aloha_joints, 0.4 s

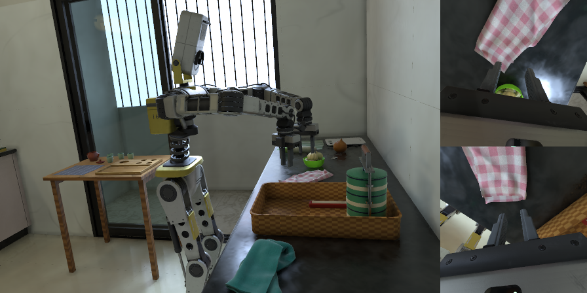R joints 92 24 -106 85 94 -75 5, 486 -97 111, -1 1 -100, 82 -58 -1, 26. L joints 89 13 -102 59 94 -78 -60, 561 84 118, 3 0 -100, -96 28 -2, 44. Torso joints 484. Base. Camera 605 -1472 495, -27 94 -21, 96 26 -9
[1.553, 0.234, -1.775, 1.037, 1.644, -1.366, -1.052, 0.40, 1.607, 0.427, -1.850, 1.477, 1.641, -1.308, 0.081, 0.24, 0.484, 0.000, 0.000, 0.000]

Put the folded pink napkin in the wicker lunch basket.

[1.562, 0.238, -1.779, 1.053, 1.663, -1.383, -0.993, 0.40, 1.604, 0.426, -1.852, 1.476, 1.639, -1.306, 0.081, 0.24, 0.485, 0.000, 0.000, 0.000]
